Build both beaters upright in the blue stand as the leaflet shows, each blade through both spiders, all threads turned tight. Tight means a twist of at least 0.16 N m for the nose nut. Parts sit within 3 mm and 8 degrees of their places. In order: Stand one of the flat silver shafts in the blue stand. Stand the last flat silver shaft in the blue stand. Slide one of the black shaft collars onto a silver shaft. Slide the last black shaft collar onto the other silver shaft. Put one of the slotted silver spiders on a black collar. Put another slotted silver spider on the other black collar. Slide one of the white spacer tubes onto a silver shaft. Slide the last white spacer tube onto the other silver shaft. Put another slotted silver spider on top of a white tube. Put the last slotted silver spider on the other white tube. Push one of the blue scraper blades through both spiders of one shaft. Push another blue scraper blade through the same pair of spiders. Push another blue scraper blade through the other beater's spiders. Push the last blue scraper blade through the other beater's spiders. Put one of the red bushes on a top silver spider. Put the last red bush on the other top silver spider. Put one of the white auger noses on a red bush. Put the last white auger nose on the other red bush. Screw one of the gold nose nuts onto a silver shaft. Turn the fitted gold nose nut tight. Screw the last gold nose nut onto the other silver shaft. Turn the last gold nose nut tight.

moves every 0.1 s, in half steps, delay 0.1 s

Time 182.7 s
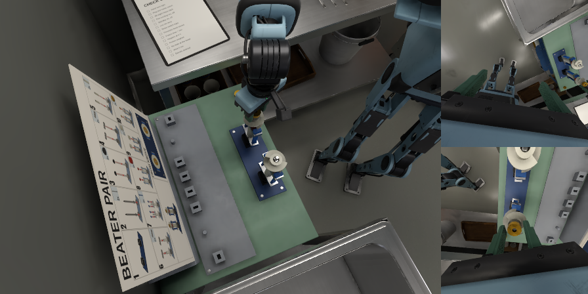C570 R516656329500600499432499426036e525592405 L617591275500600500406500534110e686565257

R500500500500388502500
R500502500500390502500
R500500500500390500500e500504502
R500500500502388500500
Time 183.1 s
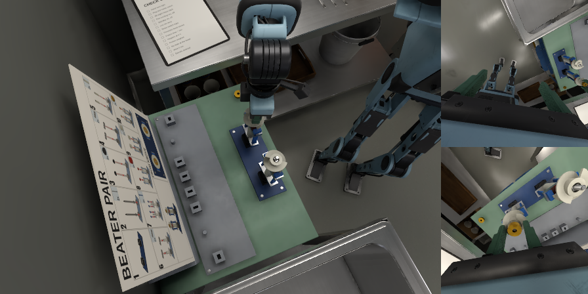C570 R516656329499600499509499400036e525591405 L617591275500600500406500534110e686565257

R500500500500388500500
R500500500500414500500
R500500500500458500500
R500500500500488500464
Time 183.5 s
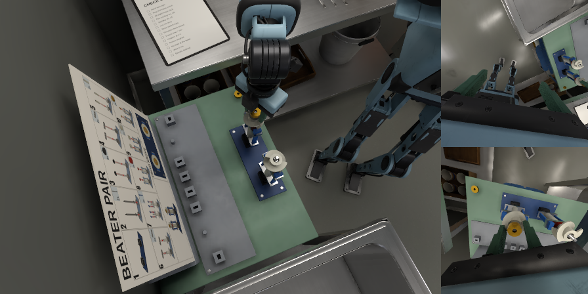C570 R516656329500600499576500435036e525592405 L617591275500600500406500534110e686565257

R500500500
R500500500500526500500
R500500500500572500500
R500500500500602500500e498506498
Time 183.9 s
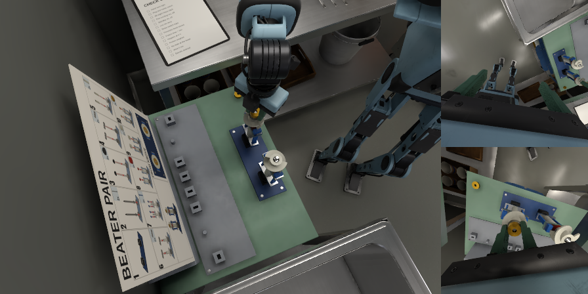C570 R516656329500600499575500433026e525592405 L617591275500600500406500534110e686565257

R500500500500610500500
R500500500500610500500
R500500500500610500500
R500500500498612500500
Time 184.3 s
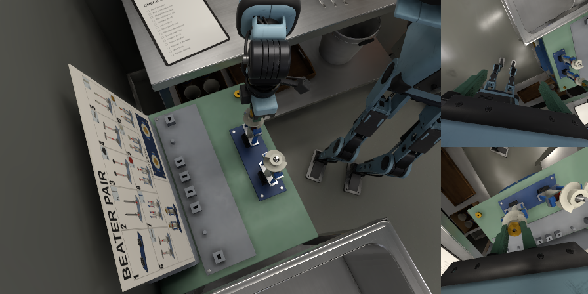C570 R516656329500600499505499400025e524592405 L617591275500600500406501534110e686565257

R500500500498612500500
R500500500500612500500e500504502
R500500498500612500500
R500500500498612500500
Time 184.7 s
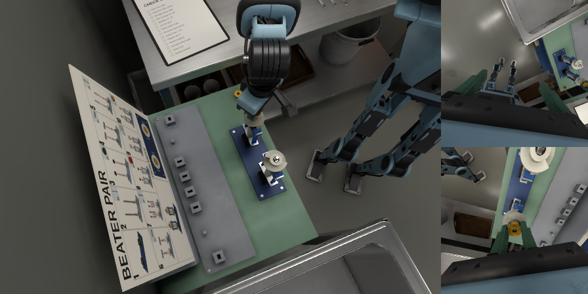C570 R516656329500600499429499429025e525592405 L617591275500600500406500534110e686565257

R500500500498612500500
R500500500498612500500
R500500498500610500500e498506500
R500500500500610500500
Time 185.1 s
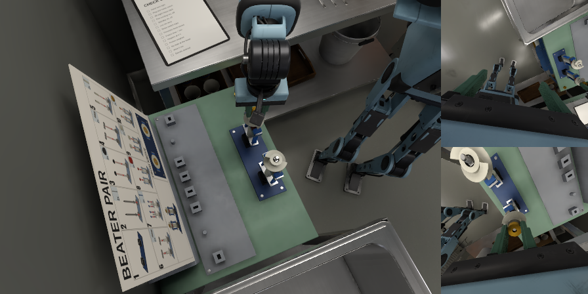C570 R516656329500600499400500506025e525592405 L617591275500600500406500534110e686565257

R500500500498612500500
R500500500498612502500
R500500500500610502500
R498500500500612500500
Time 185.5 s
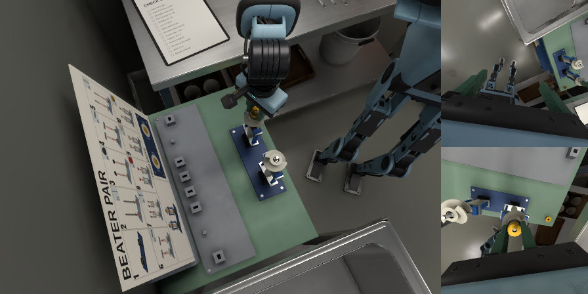C570 R516656329500600499437501578025e525592405 L617591275500600500406500534110e686565257

R498500500500612500500e498508502
R500500500500612500500
R500500500500612502500
R500500500500612502500
